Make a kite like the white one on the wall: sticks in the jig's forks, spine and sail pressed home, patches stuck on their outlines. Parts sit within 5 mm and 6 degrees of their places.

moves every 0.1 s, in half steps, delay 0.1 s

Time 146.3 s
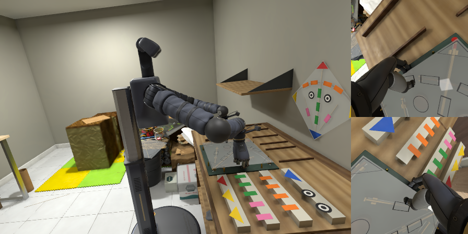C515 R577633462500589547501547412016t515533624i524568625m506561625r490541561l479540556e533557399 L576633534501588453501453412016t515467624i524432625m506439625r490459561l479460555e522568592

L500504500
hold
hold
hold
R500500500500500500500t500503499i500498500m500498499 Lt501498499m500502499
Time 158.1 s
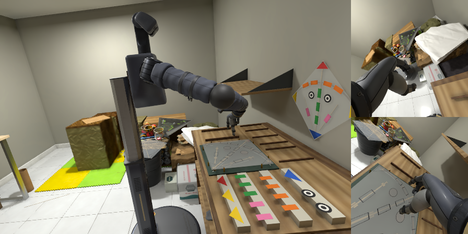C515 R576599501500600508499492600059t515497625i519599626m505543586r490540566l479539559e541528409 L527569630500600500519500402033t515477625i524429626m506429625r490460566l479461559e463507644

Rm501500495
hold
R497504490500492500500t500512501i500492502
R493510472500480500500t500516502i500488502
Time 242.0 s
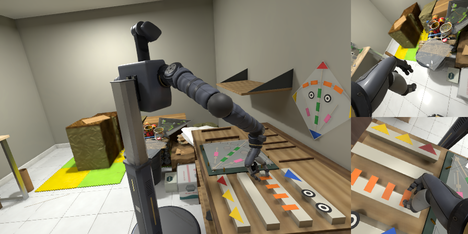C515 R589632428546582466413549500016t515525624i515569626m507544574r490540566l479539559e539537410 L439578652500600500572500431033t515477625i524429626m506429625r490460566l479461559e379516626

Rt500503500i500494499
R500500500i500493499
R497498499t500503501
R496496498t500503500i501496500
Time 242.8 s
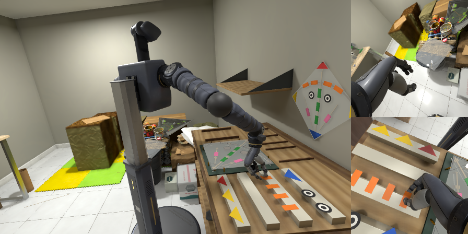C515 R589631428546582466413549500005t515532624i516559626m507544574r490540566l479539559e539536409 L439578652500600500572500431033t515477625i524429626m506429625r490460566l479461559e379516626

R500494500t500505500i501494500
hold
R499496498t500505500i501495500
Rt499505500i500496499
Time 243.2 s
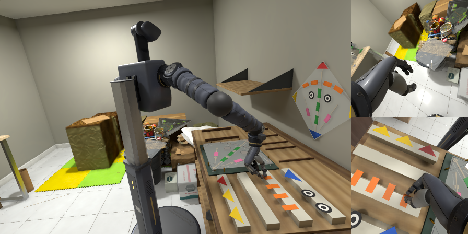C515 R589630428546582466413549500000t515537624i517554626m507544574r490540566l479539559e539535409 L439578652500600500572500431033t515477625i524429626m506429625r490460566l479461559e379516626

R500498500500498500500t500505500
Rt500502499i500497499
R501498502t501506497i501494498m500500499r500500499
R503492501t501510496i502490497m500500497r500500497l501500497
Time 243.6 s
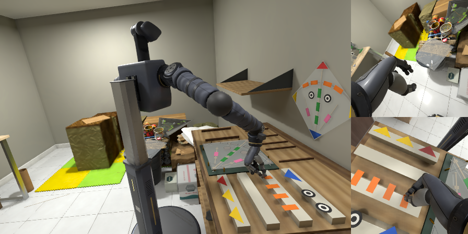C515 R589630427546582466413549499000t515538625i517551625m507544574r490540566l479539559e539535409 L439578652500600500572500431033t515477625i524429626m506429625r490460566l479461559e379516626

R505482501i501492497
R508470502t501512497i501492497m500500497r500500497
R509462507499506498500m500500497r500500497l501501497e488502495
R502462531500530496500t501510497i502490496m500500497e486528504
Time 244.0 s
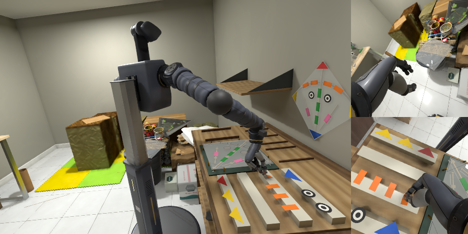C515 R590625428546582466413549499000t515540624i517551625m507544571r490540562l479539556e539533408 L439578652500600500572500431033t515477625i524429626m506429625r490460566l479461559e379516626

R495470563502558492500m500500497r500500497e501542518
R492484586500578488500t501509497m500500497r500501497l500500498
R491496598499588487500e526542536
R492502600499592487500m500500497r500501498l500500498
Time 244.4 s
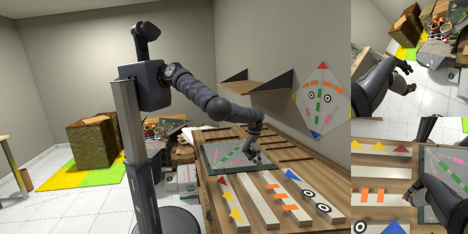C515 R589620441532579449424554537000t515540624i517551625m507544567r490540559l479540553e539541411 L439578652500600500572500431033t515477625i524429626m506429625r490460566l479461559e379516626

R491502598500592488500
R489502595498594489500
R490500594497594490500m500501498r499501499l500501499
R492500593495594491500
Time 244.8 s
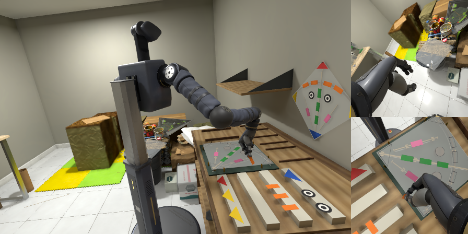C515 R586620462498577436469560573000t515540624i517551625m507544564r491541557l479540552e542552421 L439578652500600500572500431033t515477625i524429626m506429625r490460566l479461559e379516626

R492500593496594493500
R491500591495594496500r500501499l500501500e487560556
R491500587496592498500
R490500585499592498500
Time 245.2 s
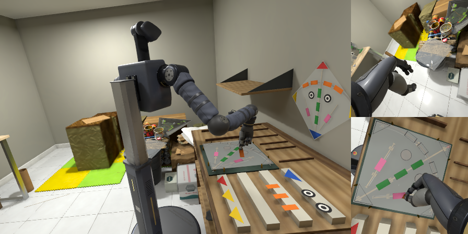C515 R582620484456575451530563571000t515540624i517551625m507545563r490542556l478541551e541567436 L439578652500600500572500431033t515477625i524429626m506429625r490460566l479461559e379516626

R489500583499594498500
R488500582499594498500
R488500582500594500500
R485502581500594500500
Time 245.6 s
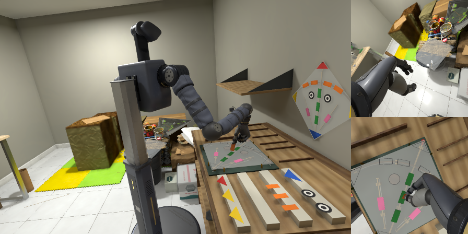C515 R579620501437576484566563541000t515540624i517551625m507545563r490542556l478541551e536575444 L439578652500600500572500431033t515477625i524429626m506429625r490460566l479461559e379516626

R483500582500594500500
R480500584500594500500e439544573
R479502582500592500500e434540581
R480508577500584500500e439530573
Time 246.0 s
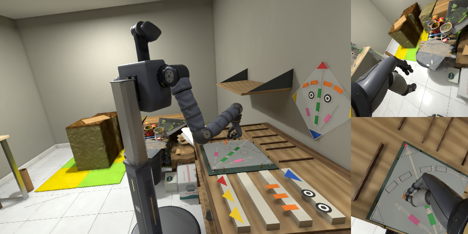C515 R576620521441576529577563490000t515540624i517551625m507545563r490542556l478541551e525584457 L439577652500600500572500431033t515477625i524429626m506429625r490460566l479461559e379516626

R482514564500572500500e460516542
R490526538499544498500e487504505
R498534513499518498500e497500490
R508530498499504494500
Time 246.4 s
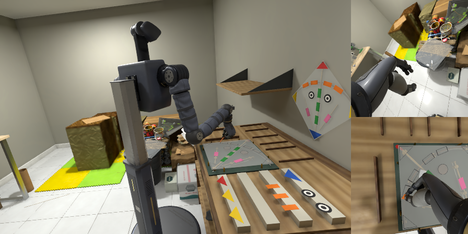C515 R574624533459576550566562459000t515540624i517551625m507545563r490542556l478541551e517588467 L439578652500600500572500431033t515477625i524429626m506429625r490460566l479461559e379516626

R509520495498500492500
R505510497499498494500
hold
R500500500499500498500
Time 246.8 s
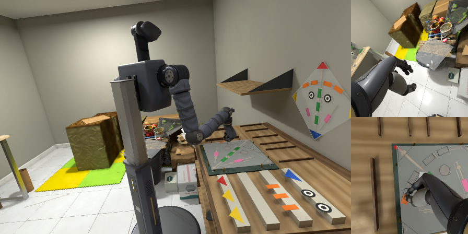C515 R575628532462578549569559458000t515540624i517551625m507545563r490542556l478541551e516588465 L439578652500600500572500431033t515477625i524429626m506429625r490460566l479461559e379516626

hold
hold
R506506499497500490500t502508498i501491497r500501500
R508510498492498479500t502506498i501493498m500500501r500500501
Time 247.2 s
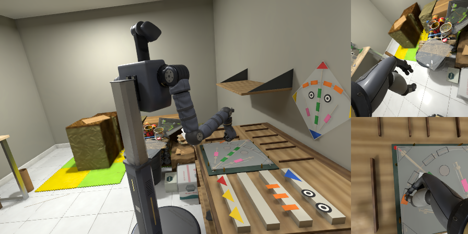C515 R576628532465580548570557457000t515540624i517551625m507545563r490543556l478541551e516588465 L439578652500600500572500431033t515477625i524429626m506429625r490460566l479461559e379516626

R502510499489498469500t502505499i501494498m500499502r500500502l500500501
R496506500489500465500t501504498i500495498m500499504r500499503l501499502
R492502502489500465500t501504499i500496499m500499504r500499503l501499503
R490502503488500463500i500497499m500500504r500499503l501499503e475500485
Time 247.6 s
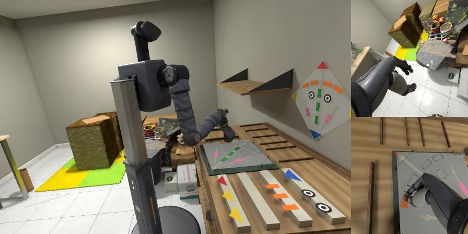C515 R576630532482589542580538454000t515538625i517549625m507544566r490542559l479541553e512589463 L439578652500600500572500431033t515477625i524429626m506429625r490460566l479461559e379516626

R490502503485500458500t501505499i500498500m500500503r500499503l500499503e489496474
R489502504484500454500m500500503e492494475
R488506503483500452500t500504499e481498488
R488508503484500454500r500500501l500500501e476502498
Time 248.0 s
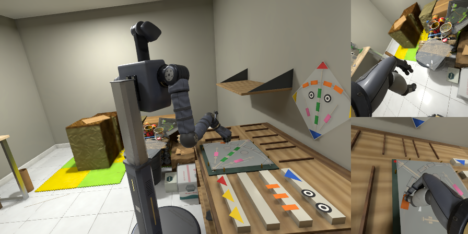C515 R575631532511594532588506452000t515539625i517551625m507544570r490541562l478540556e509588458 L439577652500600500572500431033t515477625i524429626m506429625r490460566l479461559e379516626

R490508503490500471500m500500501r500500501
Rl501500501
R502508499t500502499m500500501r500500501
hold
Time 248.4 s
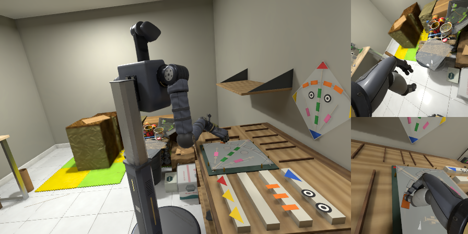C515 R574631533528592526587487452000t515540625i517551626m507544571r490541563l479539557e505588458 L439578652500600500572500431033t515477625i524429626m506429625r490460566l479461559e379516626

hold
hold
R503506498i500498500
R505506497t500501500i500499500
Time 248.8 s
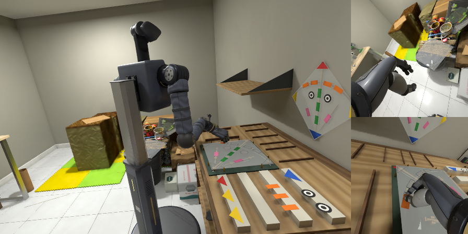C515 R574631533528592526587487452000t515539624i517551626m507544571r490541563l479539557e505588458 L439578652500600500572500431033t515477625i524429626m506429625r490460566l479461559e379516626

R509506495t500499500i500501500
R510506494t500498500i500502500
R512506493t500497500i500504500
R514506492t500496500i499509501
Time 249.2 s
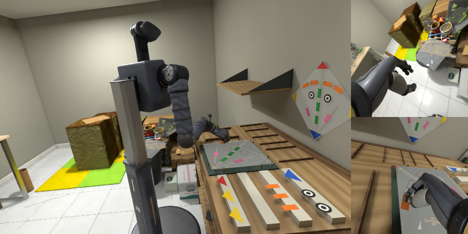C515 R575631532528592526587488452000t515537625i517550625m507544571r490541563l479539557e506588458 L439578652500600500572500431033t515477625i524429626m506429625r490460566l479461559e379516626

R516506491t500488499i498518499m500500501r500500501l500500501
R514506489t499485499i497524498m500500502r500500502l500500502
Rt499483499i497527497
Rt498487500i499508500m500500502r500499501
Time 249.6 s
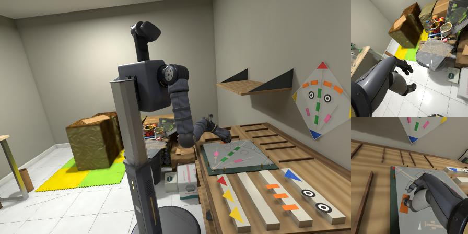C515 R577631531528592526587488452017t517526623i515573624m507544573r490541565l479539559e507588457 L439578652500600500572500431033t515477625i524429626m506429625r490460566l479461559e379516626

Rt498489501i501497501r500499501
Rt497491501i501492501
Rt497492502
Rt497494502
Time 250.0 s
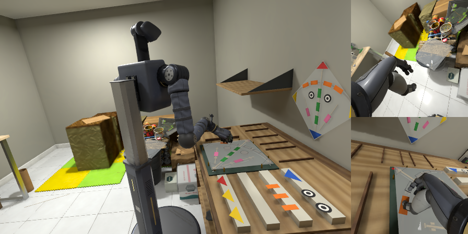C515 R577631531528592526587487452020t516521623i515569625m507544574r490540566l479539559e507588457 L439578652500600500572500431033t515477625i524429626m506429625r490460566l479461559e379516626

Rt497495502
Rt497496501
Rt497497501
Rt497498501
Rt497499501
hold
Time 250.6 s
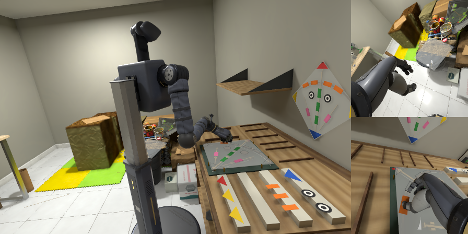C515 R577631531528592527587488452020t516521625i515569625m507544574r490540566l479539559e507588457 L439578652500600500572500431033t515477625i524429626m506429625r490460566l479461559e379516626

Rt497499500
R501504497t497500500
R496498500
R484496505
R473496509t498501500
R478504506t501504499
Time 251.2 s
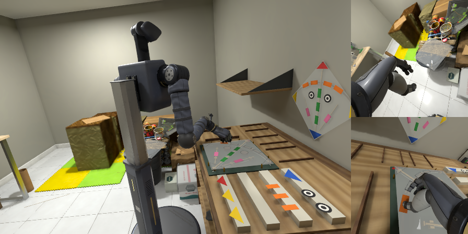C515 R576630531527593526587488452020t513521625i515569625m507544574r490540566l479539559e506588457 L439578652500600500572500431033t515477625i524429626m506429625r490460566l479461559e379516626

R490510503t502504499
hold
Rt502501500
R507498496
